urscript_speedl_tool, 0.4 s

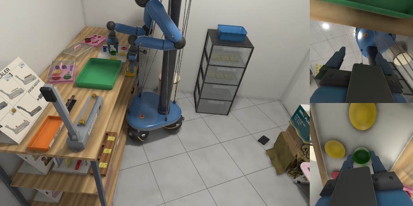R -319 857 1691, 0 100 0, -94 0 -34, 54. L -120 838 1400, 0 100 0, 10 0 100, 94. Base. Camera 890, 4 65 76, 100 -6 0

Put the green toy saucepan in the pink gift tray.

speedl(in_tool([-0.005, 0.002, -0.027, 0.00, 0.00, 0.02]), a=5) # right
rq_move(126) # right
speedl(in_tool([0.000, 0.000, 0.000, 0.00, 0.00, 0.00]), a=5) # left
rq_move(0) # left
set_base([0.000, 0.000, 0.000])
